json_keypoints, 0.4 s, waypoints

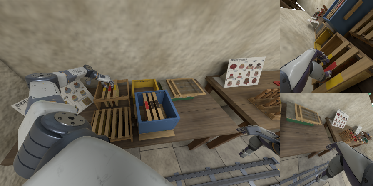R 480 -239 304, 0 0 -100, 100 0 0, 96, tips 15 -12 123, 24 106 124, 7 107 125, -10 40 66, -22 39 60. L 468 637 175, 18 2 -98, -66 74 -10, 27, tips 15 -25 124, 24 -67 125, 6 -68 126, -10 -40 66, -21 -39 60. Base. Head 36 46. Camera 116 47 743, 57 40 -72, 58 -81 0
{"right": {"points": [480.1, -239.8, 424.3, 422.4, -239.4, 304.1, 538.4, -239.6, 304.4], "thumb": [15.1, -12.0, 122.8], "index": [24.1, 105.7, 124.3], "middle": [6.7, 106.6, 125.2], "ring": [-10.2, 40.1, 65.6], "little": [-21.7, 38.7, 59.8]}, "left": {"points": [446.2, 634.1, 293.1, 451.8, 654.3, 172.6, 483.2, 619.3, 177.5], "thumb": [14.8, -25.4, 124.3], "index": [23.6, -67.3, 125.0], "middle": [6.1, -68.3, 125.5], "ring": [-9.5, -39.9, 65.7], "little": [-21.0, -38.7, 59.8]}, "base": [0.0, 0.0, 0.000], "head": [0.620, 0.801]}

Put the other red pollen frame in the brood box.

{"right": {"points": [480.0, -240.4, 424.1, 422.2, -240.0, 303.9, 538.2, -240.1, 304.2], "thumb": [15.2, -11.4, 123.1], "index": [24.1, 106.0, 124.2], "middle": [6.6, 106.8, 125.1], "ring": [-10.2, 40.2, 65.8], "little": [-21.4, 38.7, 59.8]}, "left": {"points": [446.9, 635.2, 275.1, 452.3, 656.9, 154.9, 483.7, 622.3, 159.2], "thumb": [14.1, -25.4, 124.3], "index": [22.7, -67.7, 124.9], "middle": [7.0, -67.5, 125.1], "ring": [-9.6, -39.8, 65.7], "little": [-20.8, -38.7, 59.8]}, "base": [-0.2, 0.2, -0.001], "head": [0.617, 0.801]}
